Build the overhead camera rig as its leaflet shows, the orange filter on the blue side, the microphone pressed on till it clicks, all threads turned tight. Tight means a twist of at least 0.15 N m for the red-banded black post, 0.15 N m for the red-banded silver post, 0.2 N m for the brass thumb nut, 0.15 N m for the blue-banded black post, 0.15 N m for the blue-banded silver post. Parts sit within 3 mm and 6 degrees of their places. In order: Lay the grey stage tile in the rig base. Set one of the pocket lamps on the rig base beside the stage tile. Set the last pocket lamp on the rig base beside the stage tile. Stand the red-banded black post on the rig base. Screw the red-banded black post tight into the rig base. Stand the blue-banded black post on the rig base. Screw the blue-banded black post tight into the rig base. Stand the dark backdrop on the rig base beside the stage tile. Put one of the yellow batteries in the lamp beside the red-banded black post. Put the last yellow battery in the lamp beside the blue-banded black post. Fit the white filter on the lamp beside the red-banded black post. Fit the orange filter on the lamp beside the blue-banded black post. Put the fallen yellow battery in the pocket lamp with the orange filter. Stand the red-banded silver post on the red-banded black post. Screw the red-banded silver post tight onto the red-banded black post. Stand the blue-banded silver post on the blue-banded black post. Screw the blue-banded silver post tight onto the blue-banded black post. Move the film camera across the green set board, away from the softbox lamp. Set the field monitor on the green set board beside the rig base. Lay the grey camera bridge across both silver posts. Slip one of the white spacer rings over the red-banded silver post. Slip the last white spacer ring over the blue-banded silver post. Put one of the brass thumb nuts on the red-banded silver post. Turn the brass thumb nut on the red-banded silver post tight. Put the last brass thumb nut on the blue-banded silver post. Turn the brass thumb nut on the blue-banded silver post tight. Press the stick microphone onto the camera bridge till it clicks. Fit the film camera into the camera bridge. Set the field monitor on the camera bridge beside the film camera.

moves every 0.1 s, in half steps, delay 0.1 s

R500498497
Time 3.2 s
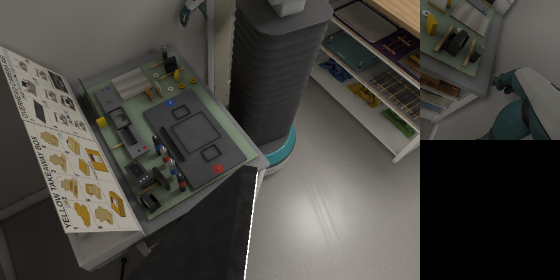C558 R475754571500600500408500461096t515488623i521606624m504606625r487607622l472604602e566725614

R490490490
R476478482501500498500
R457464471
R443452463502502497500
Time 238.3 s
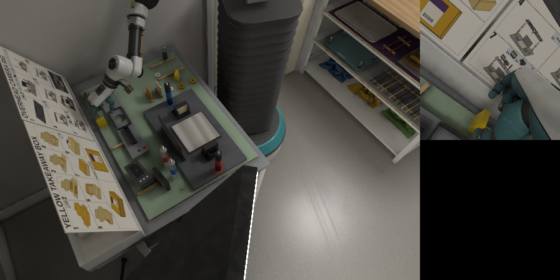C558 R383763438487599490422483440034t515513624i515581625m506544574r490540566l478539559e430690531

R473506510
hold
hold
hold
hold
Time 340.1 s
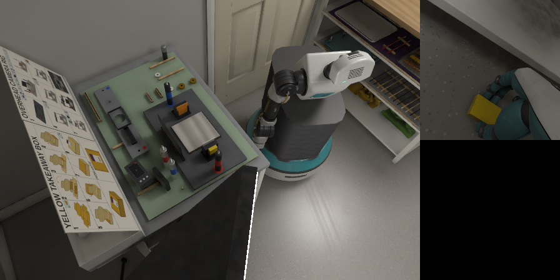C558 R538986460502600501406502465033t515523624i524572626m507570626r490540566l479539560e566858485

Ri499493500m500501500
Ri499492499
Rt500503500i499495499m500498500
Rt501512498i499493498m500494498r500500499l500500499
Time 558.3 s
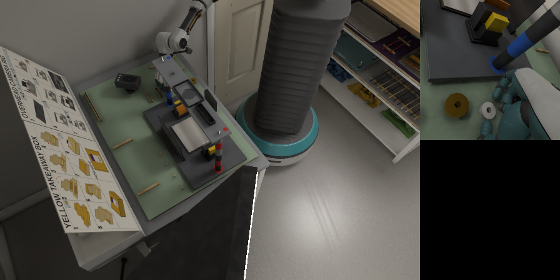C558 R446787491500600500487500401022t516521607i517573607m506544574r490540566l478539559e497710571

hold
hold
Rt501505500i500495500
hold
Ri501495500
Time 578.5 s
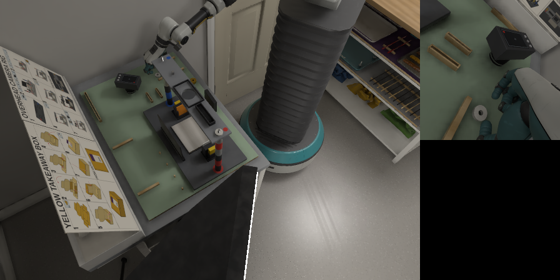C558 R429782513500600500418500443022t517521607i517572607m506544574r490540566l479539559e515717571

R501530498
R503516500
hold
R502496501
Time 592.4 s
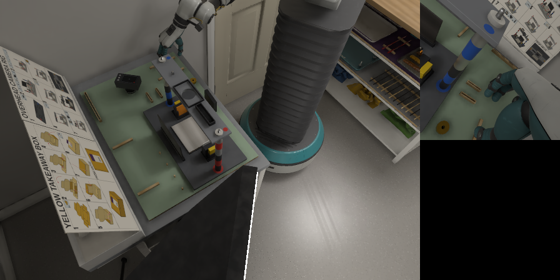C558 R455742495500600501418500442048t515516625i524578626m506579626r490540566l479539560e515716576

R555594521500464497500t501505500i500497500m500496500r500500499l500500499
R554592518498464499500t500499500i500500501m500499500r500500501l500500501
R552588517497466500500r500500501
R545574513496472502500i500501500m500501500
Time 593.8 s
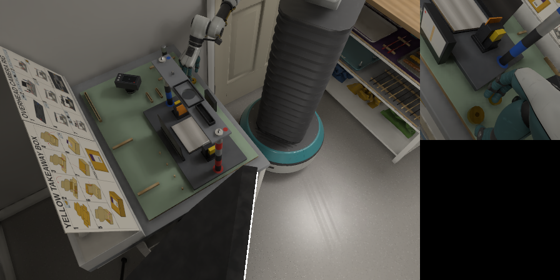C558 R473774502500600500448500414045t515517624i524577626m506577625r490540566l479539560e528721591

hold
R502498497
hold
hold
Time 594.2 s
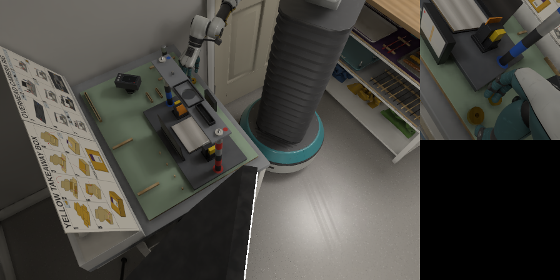C558 R473774502500600500448500414045t515517624i524577626m506577625r490540566l479539560e528721590

R501516498
R501534498
R503544500
R503538500
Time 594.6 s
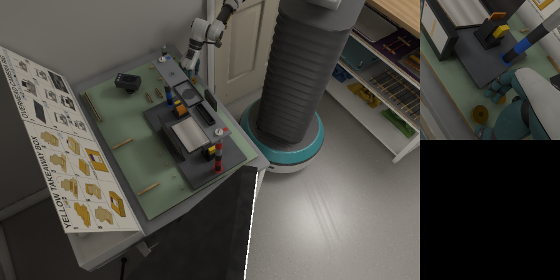C558 R473779502500600500448500414045t515517624i524577626m506577625r490540566l479539560e530723589

R503524500
R501508498
hold
Rt500505500i500495500m500496500
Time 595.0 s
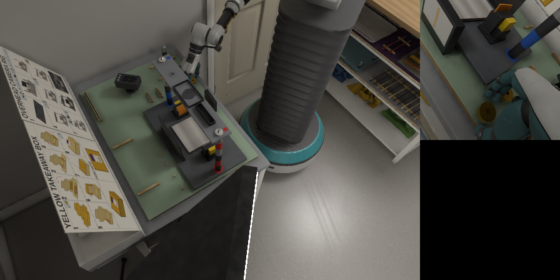C558 R473783502500600500448500414045t515517624i524577626m506577625r490540566l479539560e532725587

hold
Ri500495500m500496500
Rt500504500i500495500m500496500
Ri500495500m500496500
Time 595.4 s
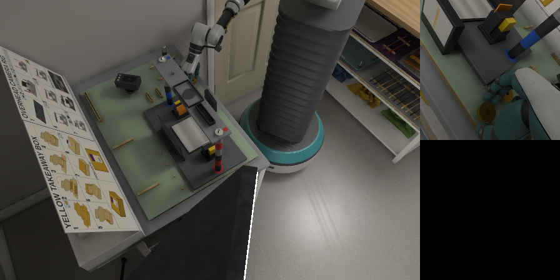C558 R473783502500600500448500414035t515522624i524571626m506572625r490540566l479539560e532725587

Rt500504500i500494500m500496500
Rt500504500i500494500m500496500
Rt500504500i500497500m500496500
Rt500499500i500500499m500496500
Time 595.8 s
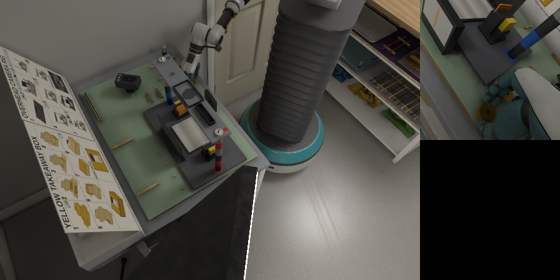C558 R473783502500600500448500414027t515525625i524565626m506567625r490540566l479539560e532725587

Rm500498500
Rt501507499i499495499l500500499
Rt501514497i499492499m500497499r500500497l501500497
Rt501511498i499494499m500498499
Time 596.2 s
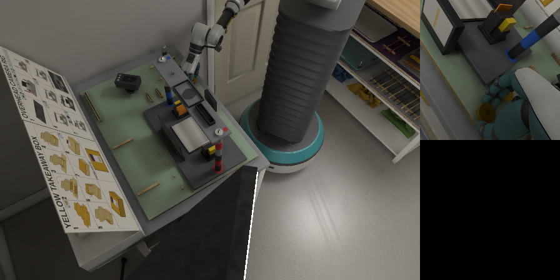C558 R473783502500600500448500414026t515525625i524565625m506566625r490540566l479539559e532725587

Rt501511498i499494499m500497499r500500497l501501497
Ri499493498r500500497l501500497
Rm500496498l500500498
Rt501511497r500500497l500500498
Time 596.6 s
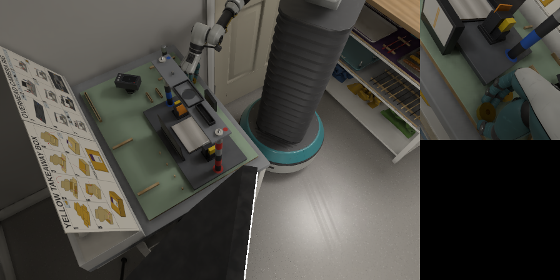C558 R473783502500600500448500414025t515526625i524565626m506566625r490540561l479539555e532725587

Rt501512497r500501497l500500498
R503486500i499493498l500501498
R503464500r500501498l500501498
R502436494t502513497i499492498
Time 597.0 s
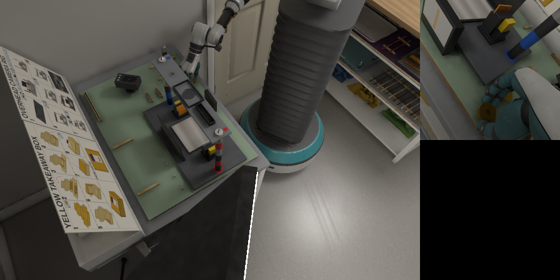C558 R473782502500600500448500414024t514526624i524564626m506565625r490541558l479540553e532725587

R501412488r500501499l500501499
R505398476t502514497m500495499r499501499l500501499
R509396462502502501500t502515496i498491497m500495498r499501499
R510398450r500501499
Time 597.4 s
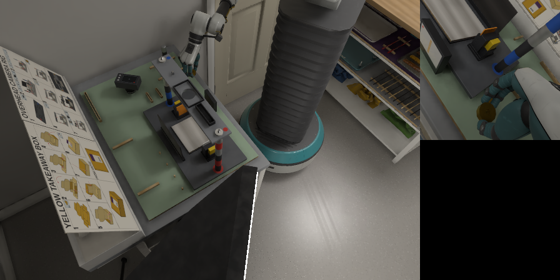C558 R473765499500600500448500414024t514526624i525564626m506566625r490542557l478541551e526720590

R513402442500502500500r500502499
R511402441
R512404440500502500500
R511402441
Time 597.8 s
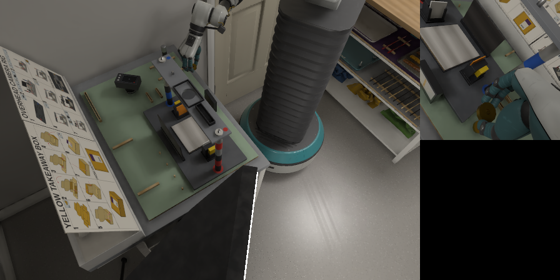C558 R475746488500600500447500415024t514526624i524564625m506565625r490543556l478542551e522721579

R512404440500502500500
R511402441500502500500
R513402442
R513404442500502500500
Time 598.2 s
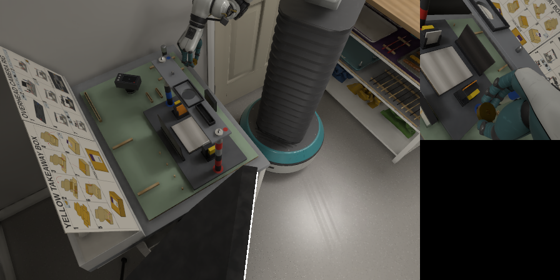C558 R477727476500600500446500416024t514526624i524564625m506565625r490543556l478542551e522723557

R512406444
R511416451
R510430460500502500500
R509454474
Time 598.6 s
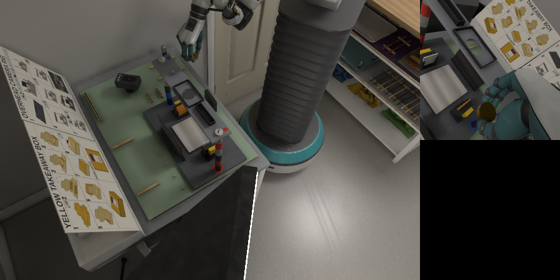C558 R479710466500600500445500416024t514526624i524564625m506565625r490543556l478542551e524718534

R506474489
hold
hold
hold
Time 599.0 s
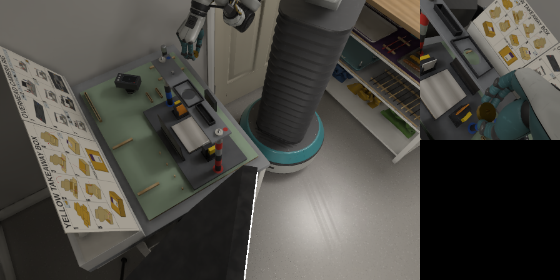C558 R479705463500600500444500417024t514526624i524564625m506565625r490543556l478542551e525715526

Rt503514497
hold
R506496499
R506496502
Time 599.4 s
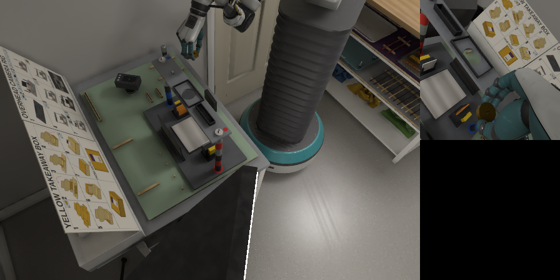C558 R479706463500600500444500417024t515526624i524564625m506565624r490543556l478542551e525715526

hold
hold
hold
B501500501
B506502507
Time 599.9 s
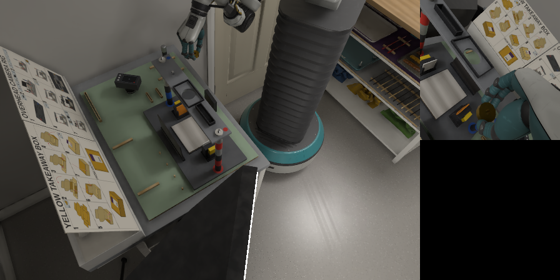C558 R480706463500600500444500417024t515526624i524564625m506565624r490543556l478542551e525715527

Rt502515496i498490497m500496499 B515506520
B525510534
B534514546
B539516553
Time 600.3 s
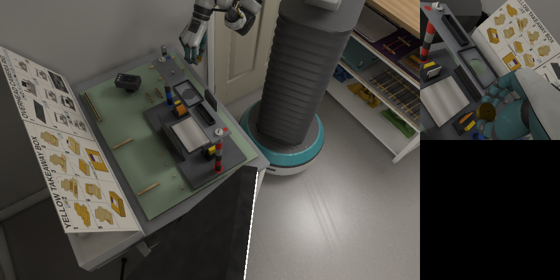C558 R483705453500600499448499414024t515526624i524564625m506565625r490543556l478542551e526715517

B541517555
B539516553
B534515547
R503494510 B526511536
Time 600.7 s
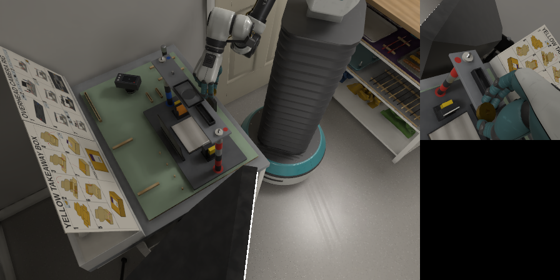C558 R497706415500600500462500408024t515526624i524564625m506565625r490543556l478542551e530715486

B516506521
hold
hold
hold
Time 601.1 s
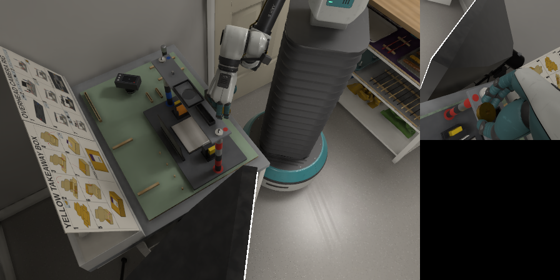C558 R507706399500600500469500405024t515526624i524564625m506565625r490543556l478542551e532715474

hold
hold
hold
hold
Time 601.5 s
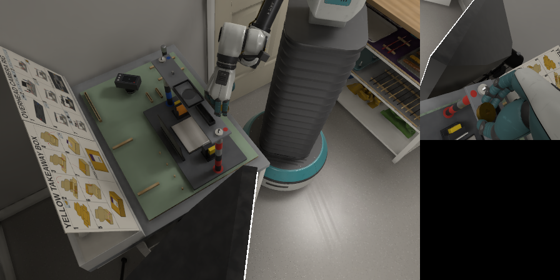C558 R506705401500600500469500405024t515526624i524564625m506565625r490543556l478542551e533715473

Rt501514496
hold
hold
R498496486
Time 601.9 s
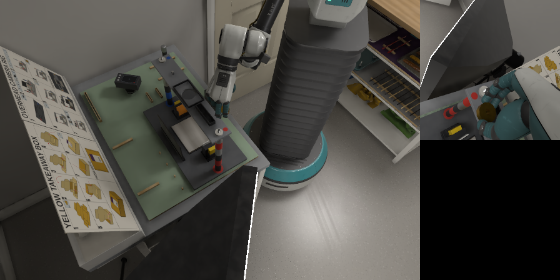C558 R506706400500600500469500405024t515526624i524564625m506565625r490543556l478542551e533715473

R494496468
R489494452500502500500
R485494446
R485496449500502500500
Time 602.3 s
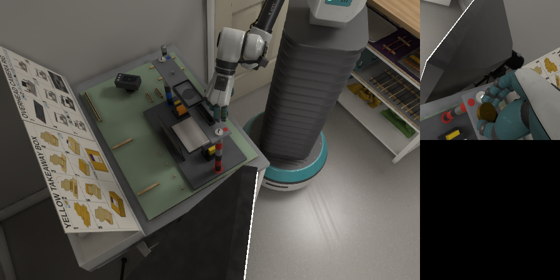C558 R504706395500600500468500405024t514526624i524564625m506565625r490543556l478542551e534712469

R487496460
R494494478499502502500
hold
hold
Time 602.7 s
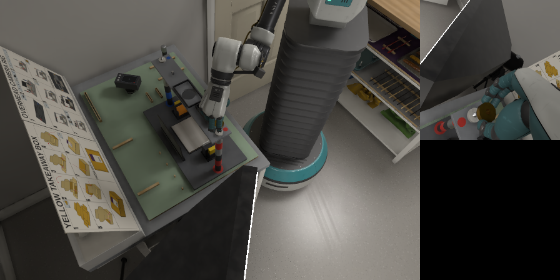C558 R501706386500600501467501406024t514526624i524564625m506565625r490543556l478542551e535707464

hold
hold
R502504501498500499500
R503510500497500498500
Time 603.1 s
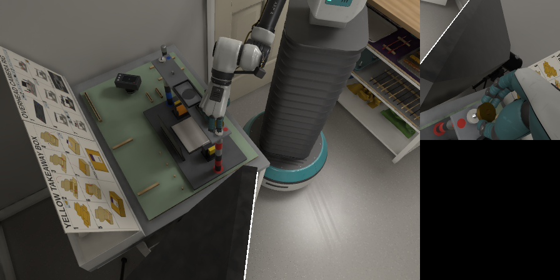C558 R501705386500600500467500406024t514526624i524564625m506565625r490543556l478542551e535707464

R504512501497500498500
R504510501497500498500
R503506502
hold
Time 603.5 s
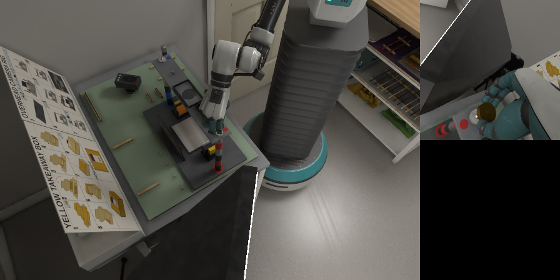C558 R501708386502600498467499406024t514526624i524564625m506565625r490543556l478542551e535709466

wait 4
R502494501
hold
hold
R503496502
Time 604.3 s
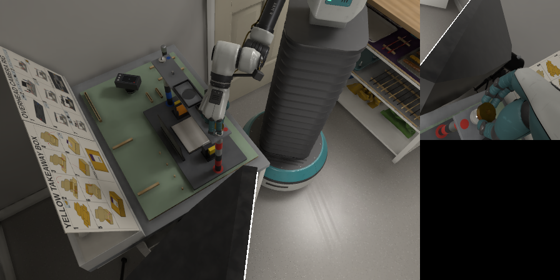C558 R501709386502600498467499406024t514526624i524564625m506565625r490543556l478542551e535709466

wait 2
R503498502
R503500502498498499500
R503502502
R503502502
R503506502
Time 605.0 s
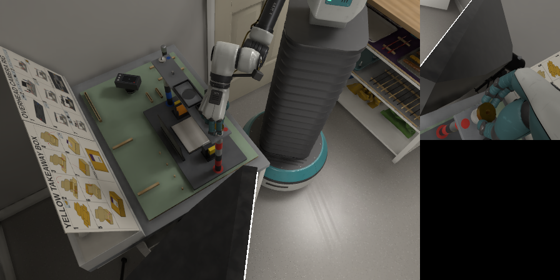C558 R501709386503600497468498405024t514526624i524564625m506565625r490543556l478542551e534710467

R503508502
R503508502
R503506502
R502502501
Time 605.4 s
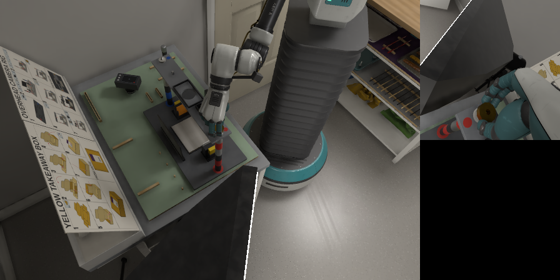C558 R501712386503600497468498405024t514526624i524564625m506565625r490543556l478542551e534711468

hold
R502496501
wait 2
R503496502502500504500t503513497m500497499
R503496502505500506500
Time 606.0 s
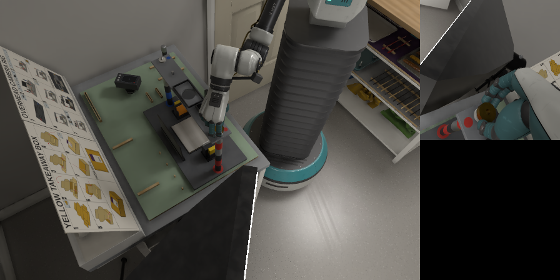C558 R501712386503600497468498405024t515526624i524564625m506565625r490543556l478542551e534711468

hold
hold
hold
hold
R502496504500516500500
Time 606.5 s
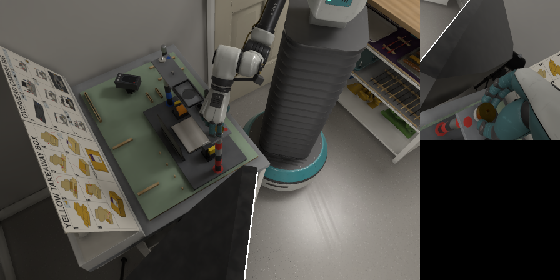C558 R501712386500600500468500405024t515526624i524564625m506565625r490543556l478542551e536711467

R502496504500538500500
R503498502502572501500
R502498501502600501500t501512497
R503498502502618501500
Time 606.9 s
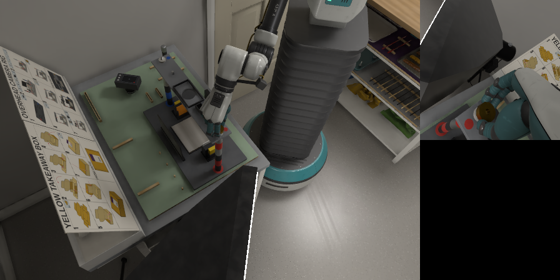C558 R501712386500600500445500416024t515526624i524565625m506565625r490543556l478542551e541711464

R503496502502618501500
R502496501502604501500
R500496503502580501500t502509499i499492498m500498500
R502496504500522500500t501503500i500498500m500499500
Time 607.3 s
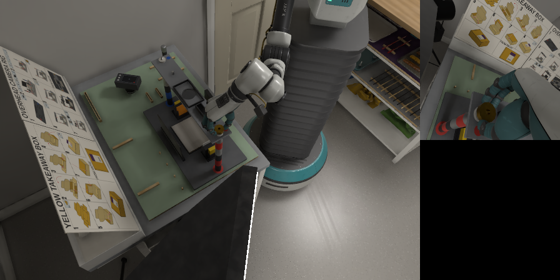C558 R501712386500600500402500479024t514526624i524564625m506565625r490543556l478542551e552704455

R503496502500460500500t501499500i500502500m500501500
R502498504500412500500t500497500i500504500m500503500
R502498504500388500500m500504500
R502496501497380500500t500498500i500502500
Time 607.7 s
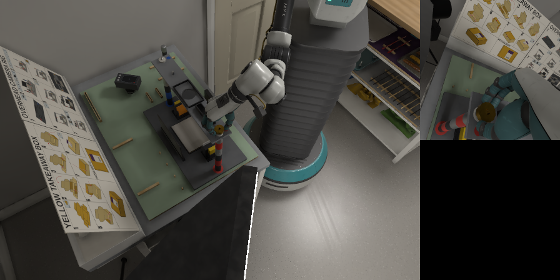C558 R501712386500600501406500465028t515524625i524567626m506567625r490543556l478542551e551706457

R503494500497378500500t500500499i500503500m500502500r500498502l500499502
R503494500498380499500t501500500r500499504l500499503
R504494501500382500500r500498507l501497504
R503496502498382499500l501499505
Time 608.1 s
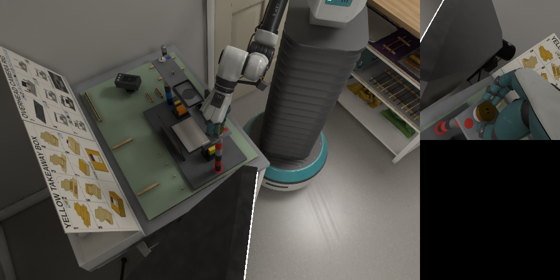C558 R501712386500600500461500408033t514523624i524570626m506570625r490542558l478541553e537711466

R503496502498380499500i499500500r500500503
R503494502500380497500r500500502l500500503
R504492501500384497500t500504500i500495500m500497500r500499503l500500503
R504492501497408498500t500506500i500494500m500495500
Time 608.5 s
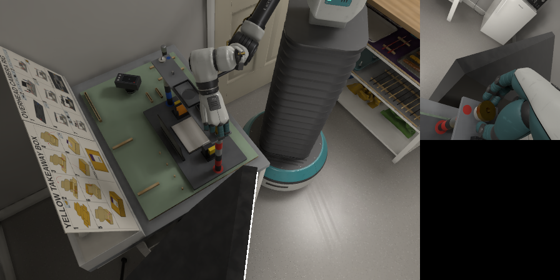C558 R501713386499600501541501409033t515522625i524571626m506570625r490541564l479539558e523702467

R503494502497438498500t500502500i500499500m501500500
R502496504498480499500t500505499i500499499m500499499l501500499
R503496502500516500500t501510497i499496498m500497498r500500497l501500497
R500498503502558501500t501513496i499494498m500495498
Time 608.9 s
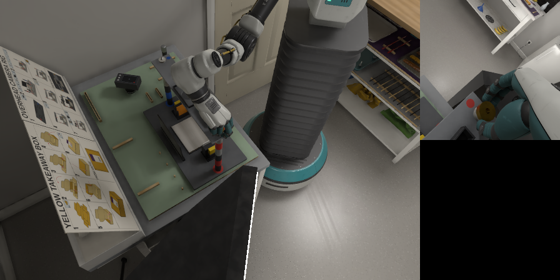C558 R501712386501600500577499437027t515525625i524568625m506568625r490540566l479539560e520691461

R503496502502592501500t501511497r500500497l501500497
R503496502500612500500t502511497i499494499m500495499r500500497
R504496501499618502500i499493499r500500497l500500498
R503496500500618500500r500500497l500500498
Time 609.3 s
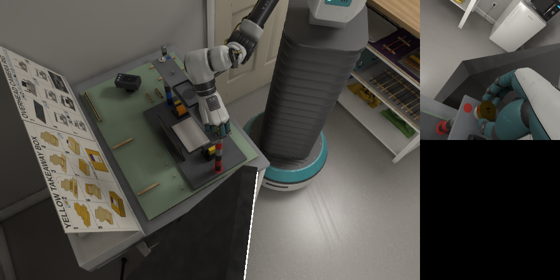C558 R501713386500600500533500406024t514528624i524567625m506567624r490540562l479539556e523704468

R503496500500618500500r500500497l500500498
R503496500502618501500
R503496500502620501500m500497499r500501498l500501498
R503496500502622501500
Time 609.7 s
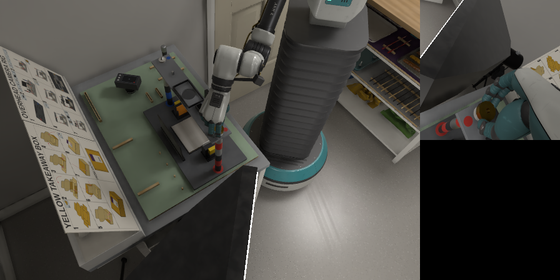C558 R501712386501600499454500411024t515527624i524566625m506565624r490540559l479539554e539711466

R502496501502622501500
R503496500502612501500i499495499r499501499l500501499
R503496500502596501500
R502496501502546501500t501506499i500498499m500499499
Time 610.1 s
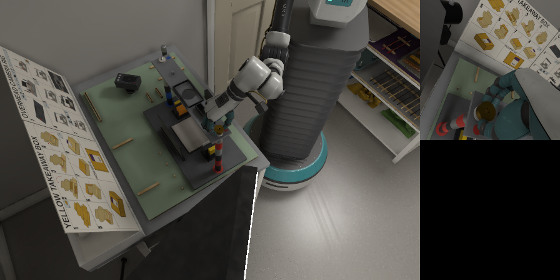C558 R501713386500600499404500472024t514527624i523566625m506565624r490541557l478541552e552706456

R502496501503482500500t501500500i500501500m500501500r501499501l500499501
R502496501503428500500t501498500i500503500m500502500
R500496503501396498500t500498500i500503500m500503500
R502496504500382500500
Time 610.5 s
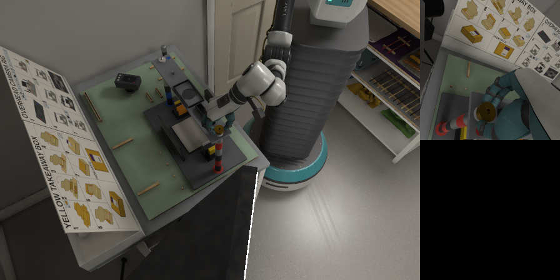C558 R501712386500600500404500473027t515525624i523567625m506567624r491540558l478540552e552705456

R503496502500378500500
R504496501500378500500
R504496501500380500500i500501500r500500502l501500502
R503496502500380500500m500501501l501498503
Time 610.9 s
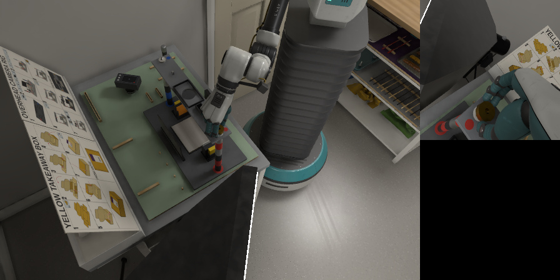C558 R501712386500600500453500412031t514523624i524569625m506569624r491540558l478540553e539711465

R503496502498380499500t501500500i500501500r499501504l501498503
R503496502500380497500m500501501r499500504l500499502
R503496502500380497500m500501500r499500504l500500502
R504494501500396497500t500504500i500496500m500495500r500500504l500501504
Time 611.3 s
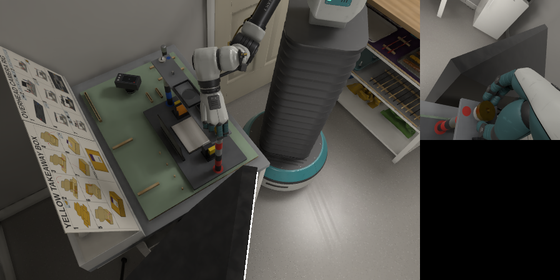C558 R501713386499600500533500406032t515523624i524570625m506570625r490540562l479538556e523704468

R504494501500424497500
R503494502498456499500t500504500i500496500
R502496504500480500500i500500499m500500499
R504496505500494500500t500507498i500498499m500499499r500500498l500500498
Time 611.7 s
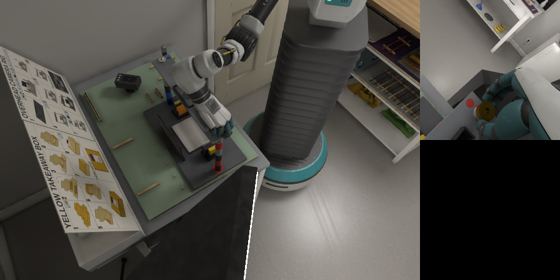C558 R501712386500600500578500438026t515525624i524567625m506566625r490540566l479539560e521691461

Rt501510497i499496499m500497498r500500497l501500497
Rr500500497
R503494502500502500500t501511498i499494499m500494499r500500497l501501497
R504494501500514500500r500500497
